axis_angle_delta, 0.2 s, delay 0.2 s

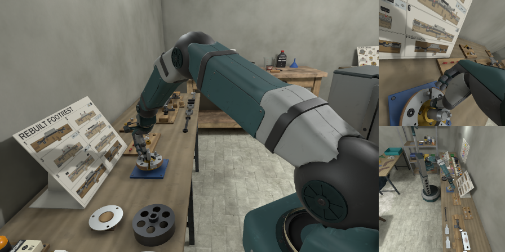R 196 -693 57, 0 12 -99, 14 -98 -12, 29, tips 11 11 124, 21 54 125, 5 56 126. Base. Camera 320 126 508, -36 -85 -39, -91 41 -4

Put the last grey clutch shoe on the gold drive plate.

position: 0.0 0.1 0.6; rotation: -0.29 0.82 0.49 0.2; gripper: 3.1; thumb: 0.2 -0.3 0.0; index: 0.0 0.0 0.0; middle: 0.0 -0.2 -0.2
base: 0.0 0.0 0.0
